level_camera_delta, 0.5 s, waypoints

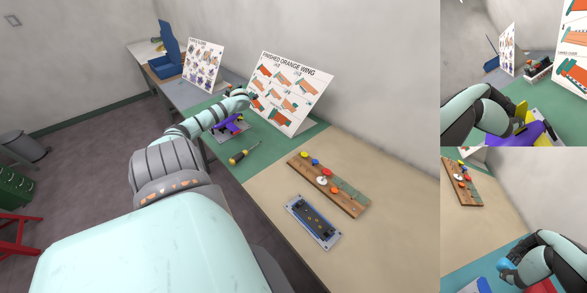R 465 424 -74, 0 100 0, 59 0 81, 13, tips 13 26 104, 18 51 105, 3 52 105. L 30 493 697, 17 93 33, 56 18 -81, 0, tips 13 -33 103, 18 -42 105, 4 -43 104. Base. Head 66 46. Camera 1386, -7 74 67, 100 10 0

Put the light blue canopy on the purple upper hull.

R500500500500500500487t502515495i499488495m500496498 L500510501498499501500t505465477i496531476m500513491 B500500500 E500500
